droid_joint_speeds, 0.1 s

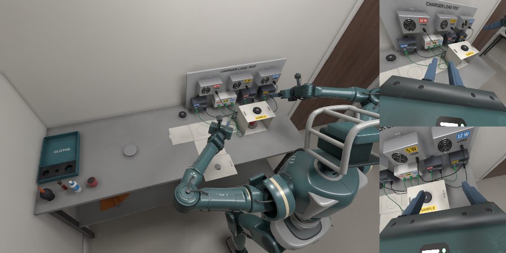R joints 126 57 -114 119 -112 72 74, 522 -258 289, 68 -11 -73, -15 -99 1, 91. L joints 121 71 -124 129 -118 15 36, 476 148 273, 64 -67 -38, -72 -70 1, 27. Torso joints 374. Base. Camera -78 636 1139, 55 -28 -79, -42 -91 3

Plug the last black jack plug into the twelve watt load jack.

[-0.01, 0.04, -0.01, 0.02, -0.16, -0.03, 0.02, 0.17, 0.00, 0.00, 0.01, 0.00, -0.01, 0.01, 0.01, 0.76, 0.000, 0.000, 0.000, 0.00]
